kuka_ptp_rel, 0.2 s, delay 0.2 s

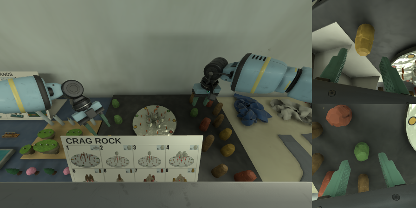R joints 109 38 -104 86 -88 77 -137, 546 -234 140, 6 1 -100, -8 100 0, 50. L joints 111 54 -117 98 123 -71 83, 408 255 109, -32 -38 -87, 78 -63 -1, 56. Torso joints 492. Base. Head 0 46. Camera 128 0 567, 70 0 -72, 0 -100 0

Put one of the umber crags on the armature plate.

R: PTP_REL {A1 -1.15, A2 1.09, A3 0.66, A4 -7.89, A5 1.25, A6 1.25, A7 -4.76}
